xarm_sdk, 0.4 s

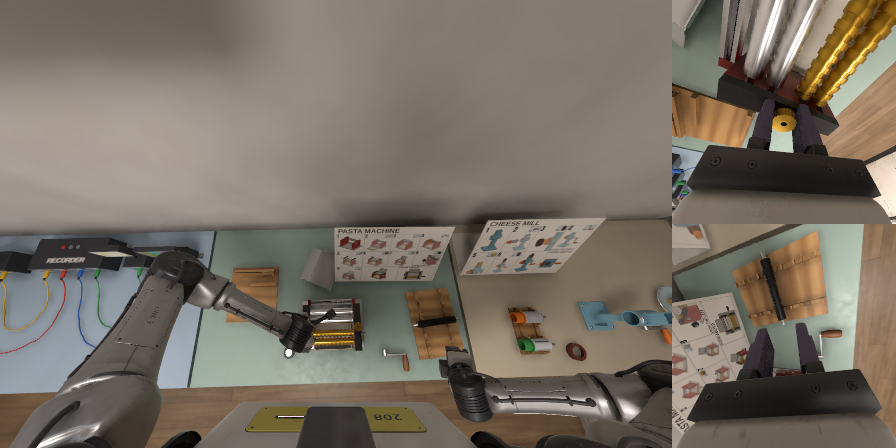R 89 -351 1105, 27 -28 -92, -96 -2 -28, 30. L 162 104 1036, 0 0 -100, -96 -29 0, 26. Base. Head 0 69. Camera 216 0 1875, 36 0 -93, 0 -100 0
right.set_servo_cartesian([88.6, -351.1, 1104.7, -163.2, -15.6, -93.6])
right.set_gripper_position(272)
left.set_servo_cartesian([161.6, 103.9, 1036.0, -179.9, -0.2, -73.3])
left.set_gripper_position(232)
base.move(0.0, 0.0, 0.0)
head.move(0.1, 68.7)

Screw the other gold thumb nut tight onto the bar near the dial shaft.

right.set_servo_cartesian([88.4, -351.0, 1104.7, -163.2, -15.6, -93.6])
left.set_servo_cartesian([161.8, 103.7, 1036.1, -179.9, -0.2, -73.9])
left.set_gripper_position(358)
head.move(0.3, 68.7)
